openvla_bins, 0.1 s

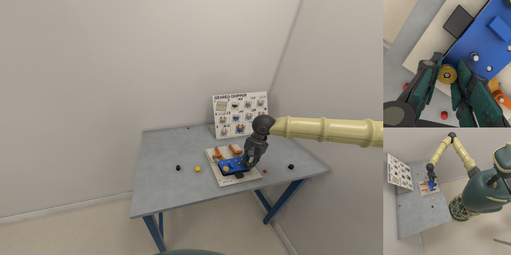R 291 180 649, 0 82 57, -57 -47 68, 24. Base. Camera 576, 0 -82 -57

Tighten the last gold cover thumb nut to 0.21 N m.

128 128 128 128 158 149 1 128 128 128
